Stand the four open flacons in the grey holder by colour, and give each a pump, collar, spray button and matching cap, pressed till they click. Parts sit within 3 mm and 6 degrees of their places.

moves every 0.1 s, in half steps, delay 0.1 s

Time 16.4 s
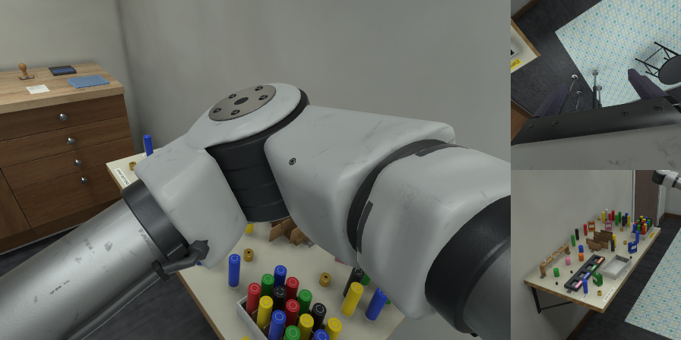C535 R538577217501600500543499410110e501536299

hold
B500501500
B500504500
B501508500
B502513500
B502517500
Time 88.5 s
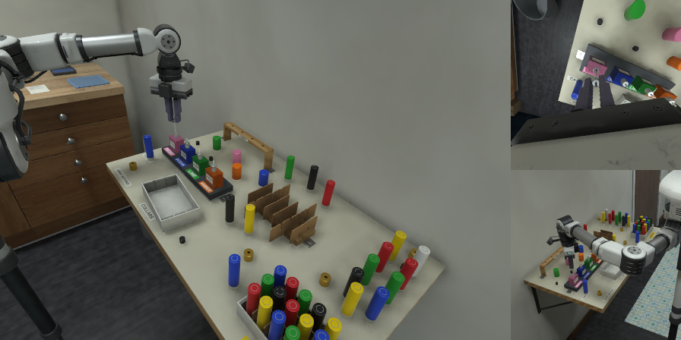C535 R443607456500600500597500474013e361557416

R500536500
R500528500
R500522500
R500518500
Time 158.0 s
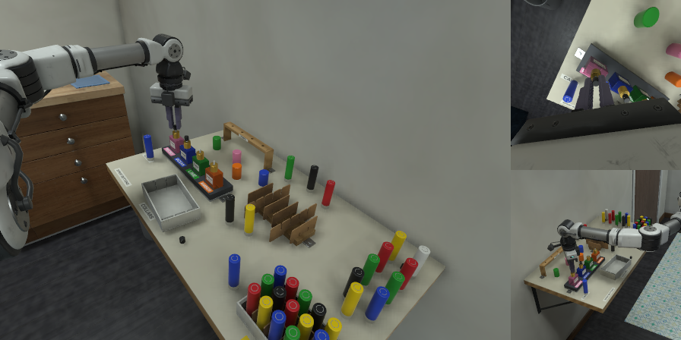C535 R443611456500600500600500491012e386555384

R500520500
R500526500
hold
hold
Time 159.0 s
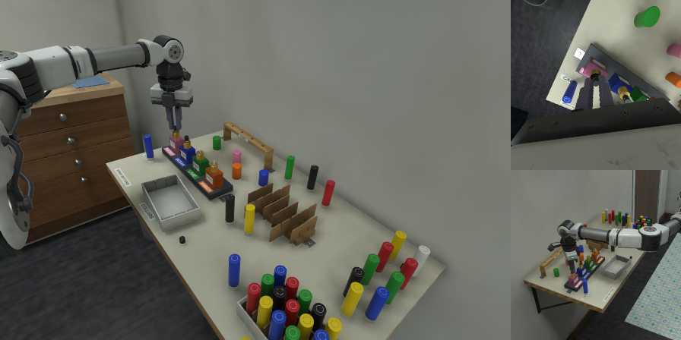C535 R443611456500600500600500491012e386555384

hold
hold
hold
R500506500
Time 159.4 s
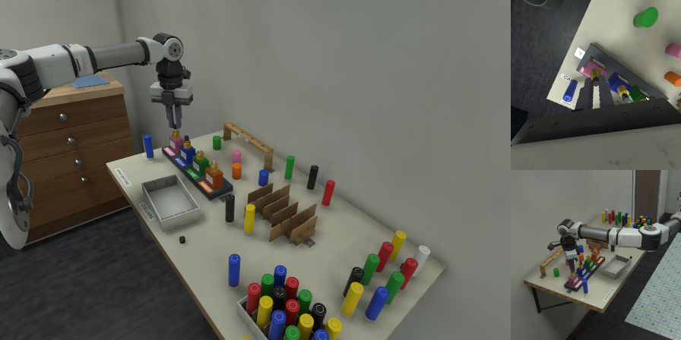C535 R443610456500600500600500491012e386554384

R500510500
R500508500
R500504500
hold
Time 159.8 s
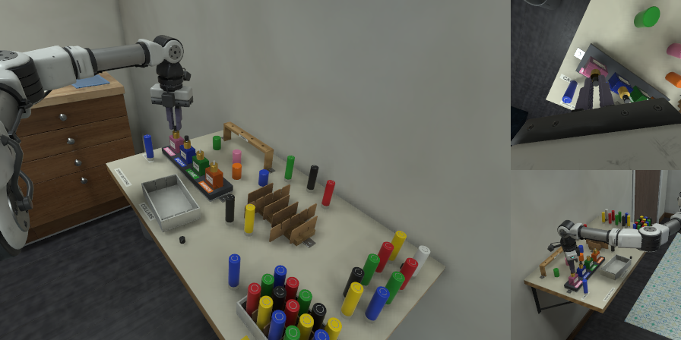C535 R443611456500600500600500491012e386555384

hold
hold
R500502500500500500511
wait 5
R500498500
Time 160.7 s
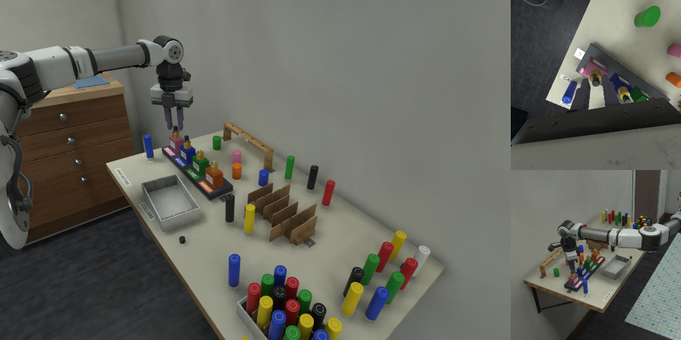C535 R443611456500600500600500491023e386555384

R500492500
R500486500
R500484500
R500484500
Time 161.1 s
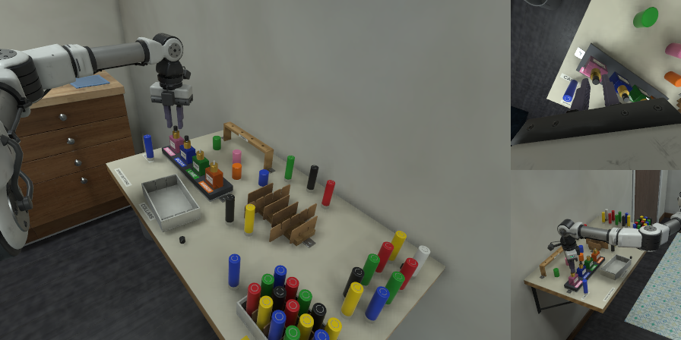C535 R443609456500600500600500491023e386554384

hold
hold
R500500500
hold
R500500500500500500477
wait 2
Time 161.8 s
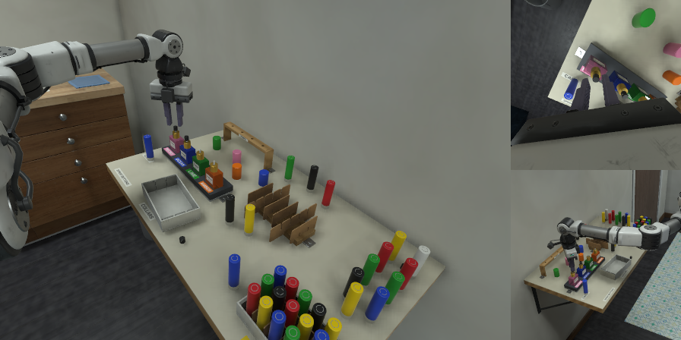C535 R443608456500600500600500491023e386553384

hold
hold
hold
hold
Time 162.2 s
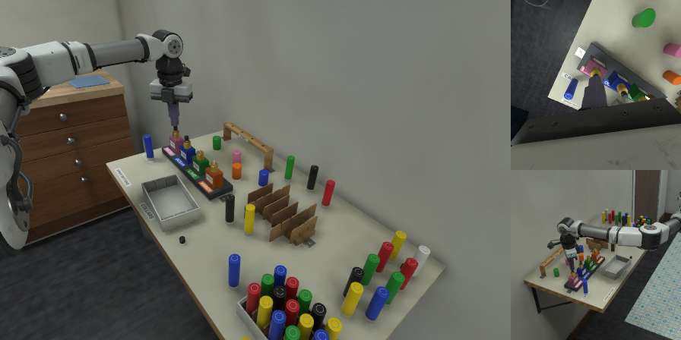C535 R443608456500600500600500491000e386553384

R500504500
R500508500
R500514500
R500516500
R500520500
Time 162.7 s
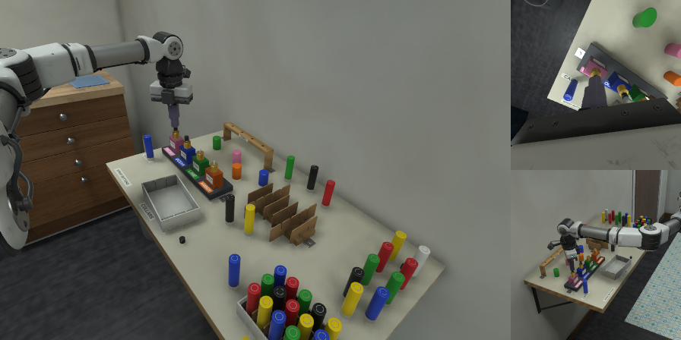C535 R443609456500600501600500491000e386554384

R500526500
R500530500
R500532500499500501500
R500532500
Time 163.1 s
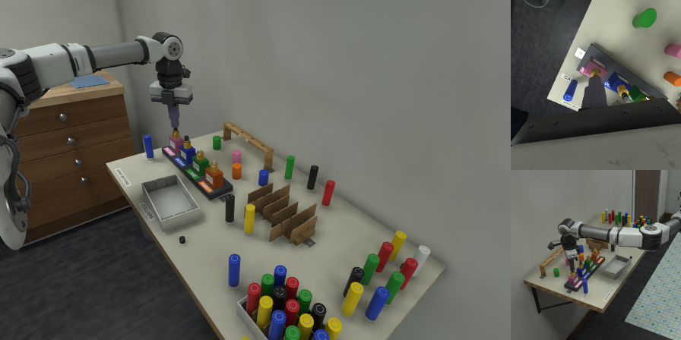C535 R443609456501600501600499491000e386554384

R500532500
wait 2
R500518500
R500506500
R500496500
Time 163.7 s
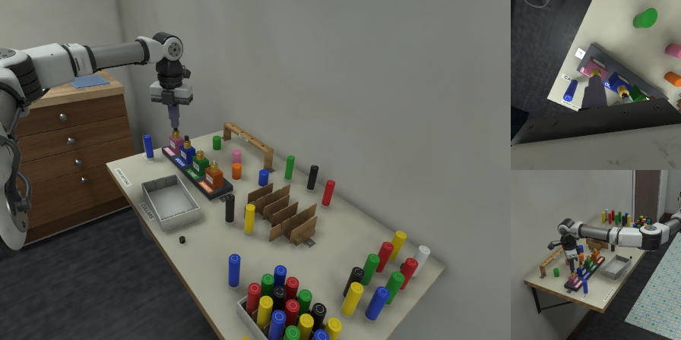C535 R443609456500600501600500491000e386554384

R500490500
R500490500
hold
hold
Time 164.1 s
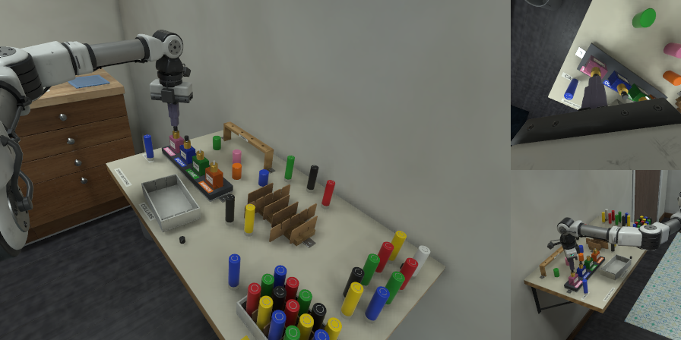C535 R443608456500600501600500491000e387553384

R505492482500500500531
R511484458
R516486429
R520494406
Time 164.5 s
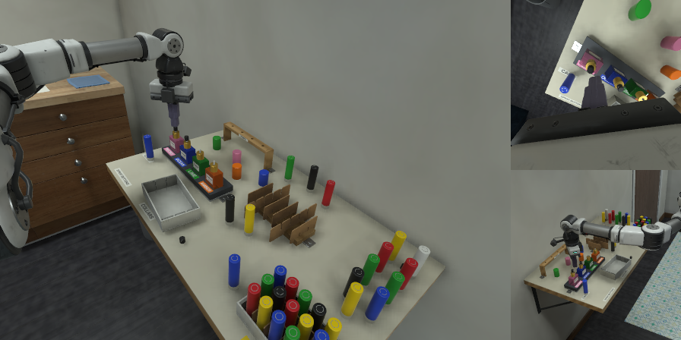C535 R446605447500600501600500491000e382551382

R524498395
R525500391
R527500389e467500479
R526500392
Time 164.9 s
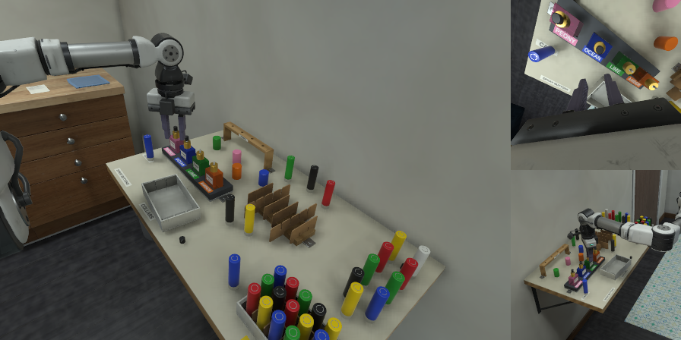C535 R451605424500600501600500491031e373550376

R526500392
R525502391
R525504391
R528508391
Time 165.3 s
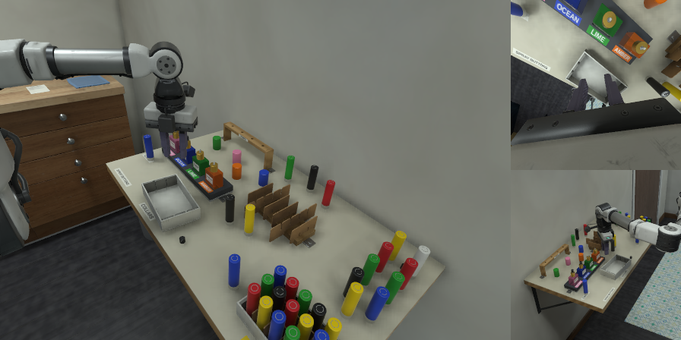C535 R456606401500600501600500491031e369548373

R526514392497498500500
R525520394
R525530396
R523540401
